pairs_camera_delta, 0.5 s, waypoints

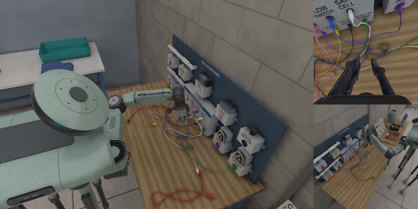R 167 105 1280, 19 66 73, 13 72 -68, 30. Base. Camera 1072, 0 -77 -63

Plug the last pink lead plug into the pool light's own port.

position x=-107 y=-46 z=+111 rotation rx=-4.5 ry=+19.4 rz=+18.4 | base forward=+0 left=+0 turn_left=+0.0
